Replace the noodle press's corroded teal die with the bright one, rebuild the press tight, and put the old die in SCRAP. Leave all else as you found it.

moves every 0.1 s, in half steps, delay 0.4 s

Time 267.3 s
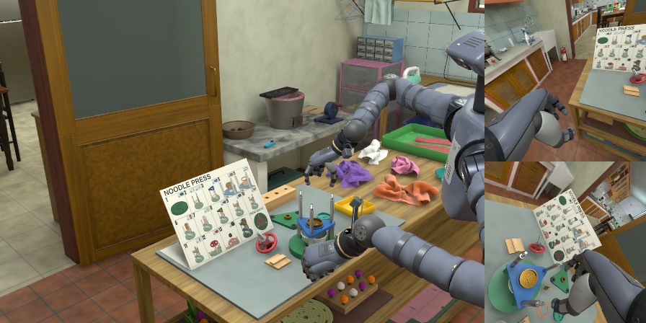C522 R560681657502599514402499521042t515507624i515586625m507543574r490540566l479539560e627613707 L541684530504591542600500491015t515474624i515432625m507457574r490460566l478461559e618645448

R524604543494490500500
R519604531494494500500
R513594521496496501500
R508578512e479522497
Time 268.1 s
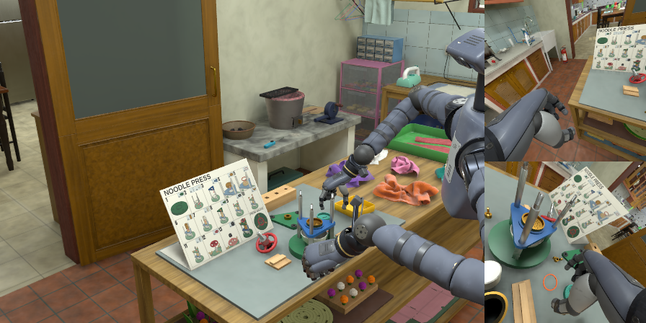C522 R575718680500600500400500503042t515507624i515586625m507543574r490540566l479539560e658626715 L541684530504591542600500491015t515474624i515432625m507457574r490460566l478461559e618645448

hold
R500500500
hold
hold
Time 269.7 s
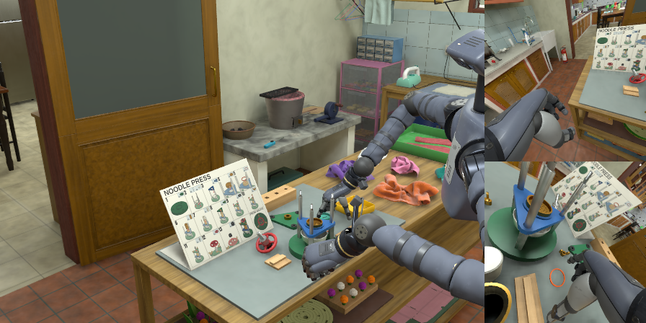C522 R576728680500600500400500503072t515487623i515606624m507543574r490540566l479539560e654631715 L541684530504591542600500491015t515474624i515432625m507457574r490460566l478461559e618645448

Rt500509493i500488494
Rt501511487i500489488
Rt501510485i501489484
Rt501512488i501490488
Rt501512494i501490494
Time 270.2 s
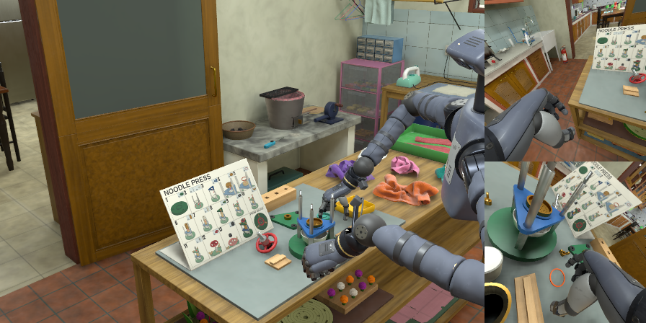C522 R576728680500600500400500503048t515504623i515591625m507543574r490540566l479539560e654631715 L541684530504591542600500491015t515474624i515432625m507457574r490460566l478461559e618645448

Ri501490499
Rt501510499i501488500
Ri501495500
Ri501495500
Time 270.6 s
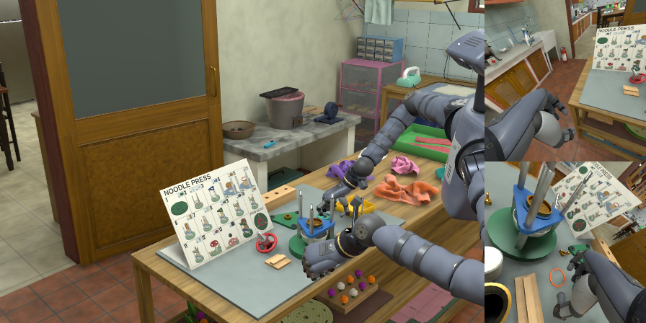C522 R576728680500600500400500503027t516518608i516576608m507543574r490540566l479539560e654631715 L541684530504591542600500491015t515474624i515432625m507457574r490460566l478461559e618645448

Rt500502500i500499499
Rt499496500i500495499r500500499l500500499
Rt500498500i500498500r500501500l500499500
Rt500500499i500499500r500501500l500500499
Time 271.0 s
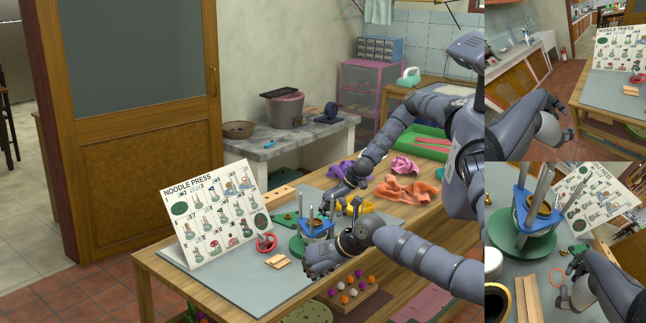C522 R576728680500600500400500503010t517529606i518565608m507543574r490540566l479539560e654631715 L541684530504591542600500491015t515474624i515432625m507457574r490460566l478461559e618645448

Rt501506498i501496498m500500498r500500498l500500498
Rt500503500i500499500m500501501r500499500l500501500
Rt500503500i500496499m500501500r500500499l501500500
Rt500500501i499502501m500500502r500500501l500500501
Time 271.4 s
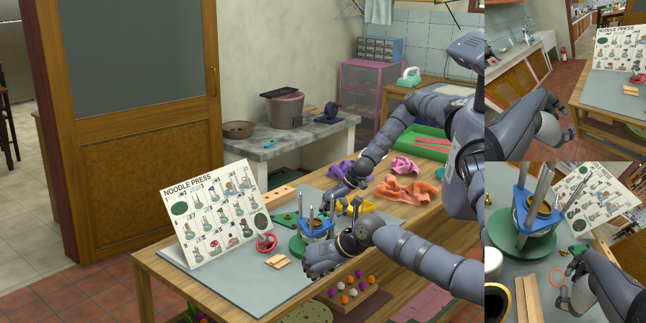C522 R576728680500600500400500503009t517528606i518562608m507543574r490540566l479539559e654631715 L541684530504591542600500491015t515474624i515432625m507457574r490460566l478461559e618645448

R500502500t500500501
Rr500500501l500500501
R500502500
R501502501
R501504501
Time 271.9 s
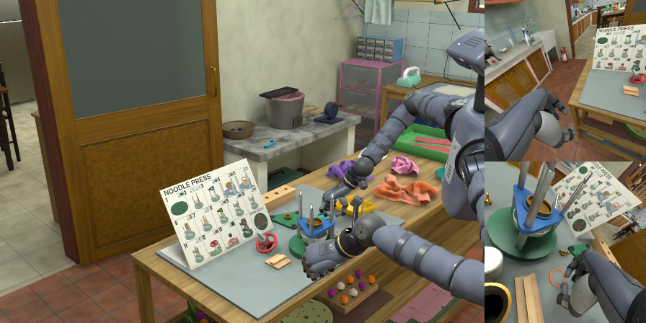C522 R576728680500600500400500503004t517533606i518560607m507543574r490540565l479539559e654631715 L541684530504591542600500491015t515474624i515432625m507457574r490460566l478461559e618645448

R500504500
R500504500
R499504501
R499506501
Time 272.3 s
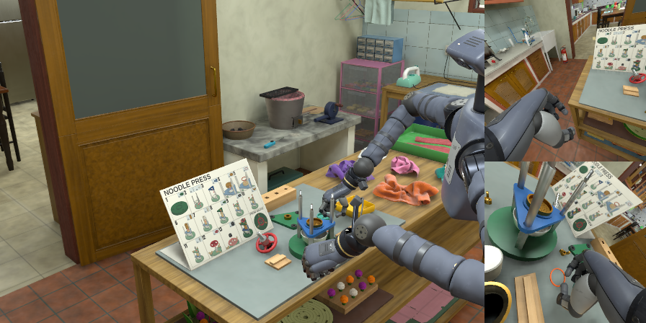C522 R576729681500600500400500503005t517532606i518561607m507543575r490540566l478539560e654631715 L541684530504591542600500491015t515474624i515432625m507457574r490460566l478461559e618645448

R500506500
R501506501
R501506501
R500506500
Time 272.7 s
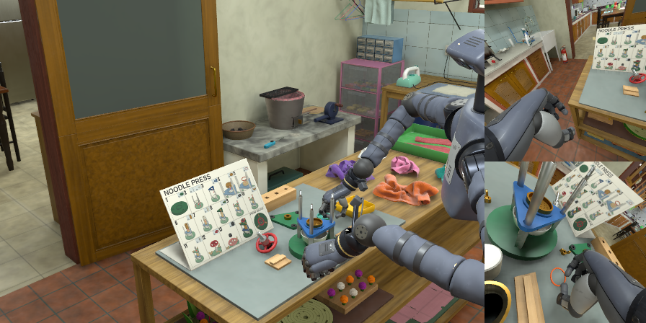C522 R575730681500600500400500503005t517532606i518561607m507543575r490540566l478539560e653632714 L541684530504591542600500491015t515474624i515432625m507457574r490460566l478461559e618645448

R500506500
R500506500
R500508500
R499508501
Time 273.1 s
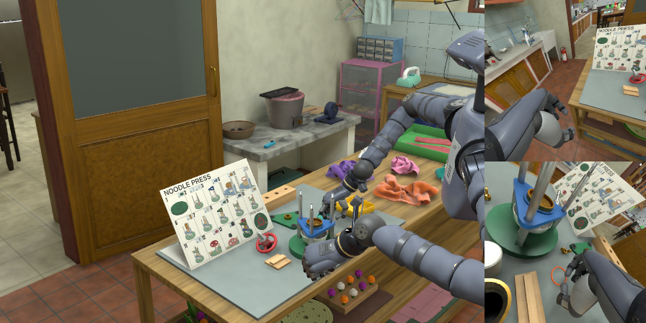C522 R576731681500600500400500503005t517532606i518561607m507543575r490540566l478539560e653632714 L541684530504591542600500491015t515474624i515432625m507457574r490460566l478461559e618645448

R500506503
R501506501
R501506501
R500506500
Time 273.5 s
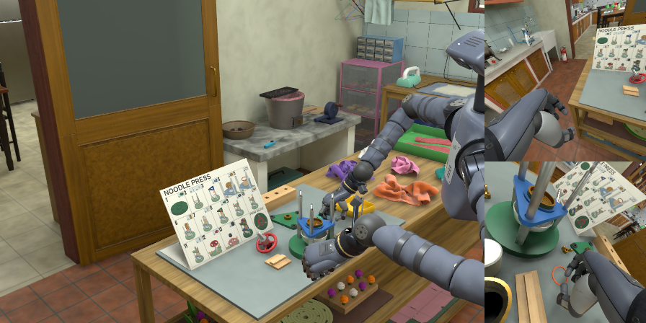C522 R576733681500600500400500503005t517532606i518561607m507543575r490540566l478539560e653633714 L541684530504591542600500491015t515474624i515432625m507457574r490460566l478461559e618645448

R500506500
R500506500
R501504501
R501504501
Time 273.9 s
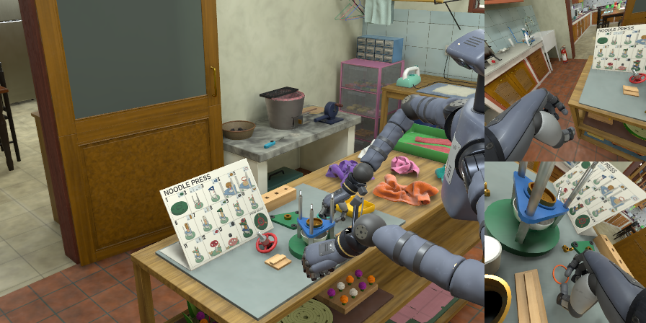C522 R576734681500600500400500503005t517532606i518561607m507543575r490540566l478539560e652634714 L541684530504591542600500491015t515474624i515432625m507457574r490460566l478461559e618645448

hold
R500502500
R500502500
R500502500
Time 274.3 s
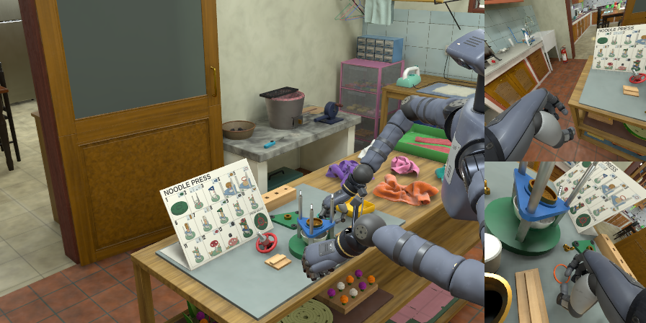C522 R576735681500600500400500503005t517532606i518561607m507543575r490540566l478539560e652635714 L541684530504591542600500491015t515474624i515432625m507457574r490460566l478461559e618645448

R500502500
hold
hold
hold
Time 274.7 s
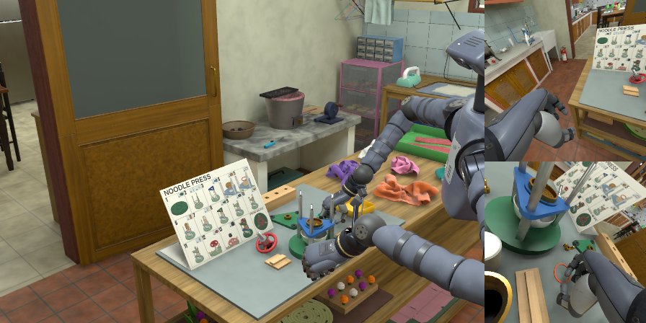C522 R576736681500600500400500503005t517532606i518561607m507543575r490540566l478539560e652635714 L541684530504591542600500491015t515474624i515432625m507457574r490460566l478461559e618645448

R500510500
R500518500
R499520499
R499518499
R500514500
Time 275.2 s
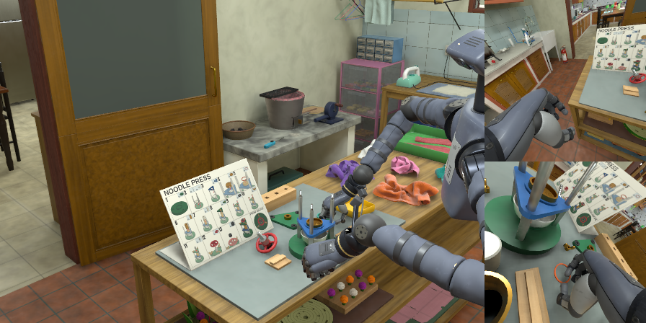C522 R576736682500600500400500503005t517532606i518561607m507543575r490540566l478539560e652635714 L541684530504591542600500491015t515474624i515432625m507457574r490460566l478461559e618645448

R500508500
hold
hold
Ri500500501
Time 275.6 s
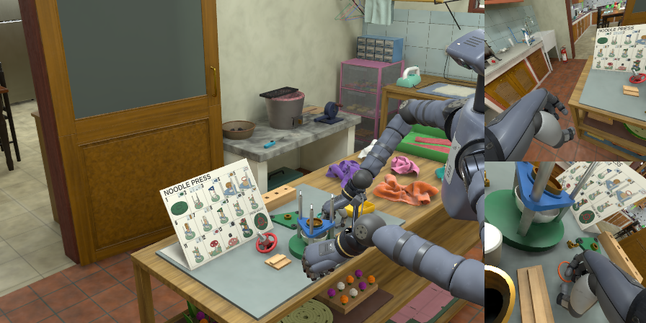C522 R576741681500600500400500502005t517532606i518561607m507543575r490540566l478539560e650638713 L541684530504591542600500491015t515474624i515432625m507457574r490460566l478461559e618645448

hold
Rt500504500i500497501
Rt500505500i500496501
Ri501495500
Ri501495500
Rt500501500i501495500
Rt500501500i500495500
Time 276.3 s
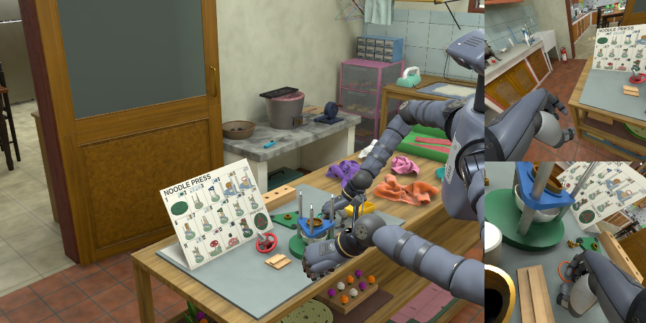C522 R575741681500600500400500503004t517533606i518561608m507543575r490540566l478539560e650639713 L541684530504591542600500491015t515474624i515432625m507457574r490460566l478461559e618645448

Rt500502500i500495500
Rt500502500i500496500
Rt500504500
Rt500504500
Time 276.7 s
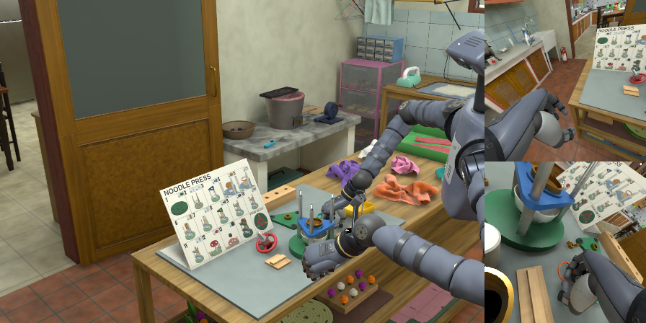C522 R575741681500600500400500503000t517537606i519556608m507543575r490540566l478539560e650639713 L541684530504591542600500491015t515474624i515432625m507457574r490460566l478461559e618645448

Rt500501499i500498499m500500499
R504498502t501502497i501496497m500500497r500500498l500500498
R504490502t501503497i501495497r500500497l501500497
R501476501m500500497
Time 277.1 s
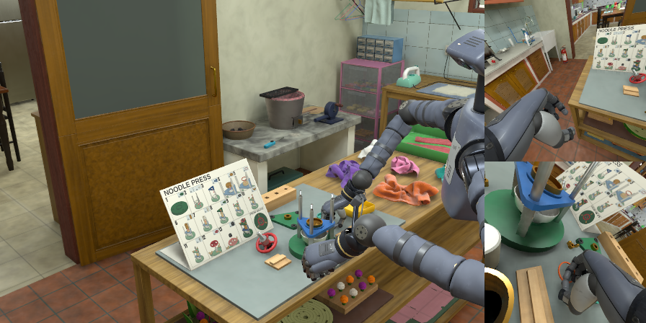C522 R575741681500600500400500503000t517539607i519553608m507543575r490540566l478539560e650639713 L541684530504591542600500491015t515474624i515432625m507457574r490460566l478461559e618645448

R500464500m500500497r500500497l501501497e505474506
R499442499m500500497r500500497e509462508
R499422496m500500497l500500498
R498404491501502499500m500500497r500500497l500500498
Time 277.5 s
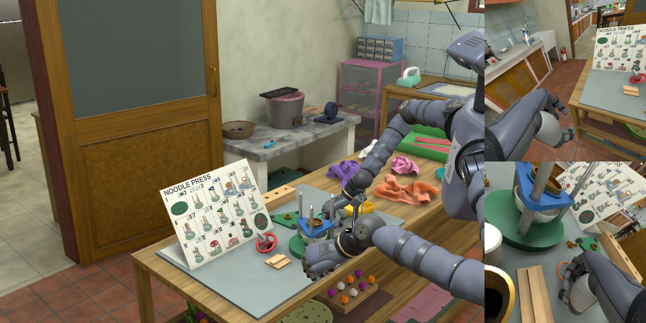C522 R576740681500600500400500503000t518539606i519553608m507543572r490540564l479539558e651638713 L541684530504591542600500491015t515474624i515432625m507457574r490460566l478461559e618645448

R495390488500504497500
R491384481502508496500m500500497r500501498l500501498
R489386472503510495500
R482392462503512495500e483466499 Le500502500
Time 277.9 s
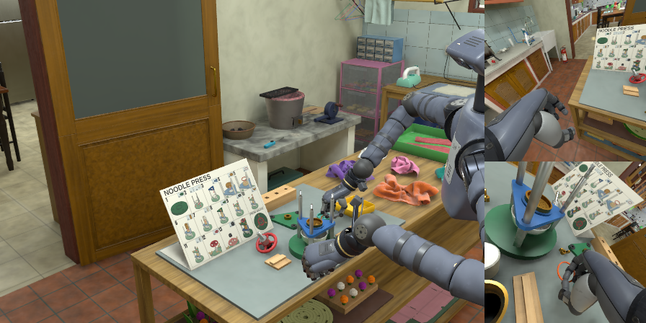C522 R575728681500600500400500503000t518539606i519552608m507543569r490540561l479540555e654630715 L541684530504591542600500491015t515474624i515432625m507457574r490460566l478461559e618645448

R477396453503516492500m500501499r499501499e456464496
R471406440505522488500e420456488
R466420426506528486500
R456446411506534486500
